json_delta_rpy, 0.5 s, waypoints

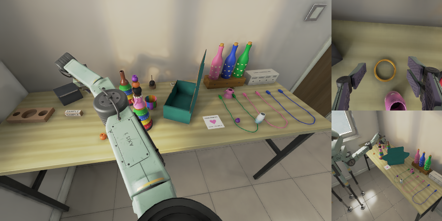R 788 582 68, 46 11 -88, 39 -92 9, 76. Base. Camera 235 20 547, 70 17 -69, 24 -97 0

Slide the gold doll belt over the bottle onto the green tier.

{"arm": {"position": {"x": 0.9, "y": -0.1, "z": -43.1}, "rotation": {"roll": 0.1, "pitch": 0.1, "yaw": -0.1}}, "base": {"forward": 0.2, "left": 0.2, "turn_left": 0.0}}
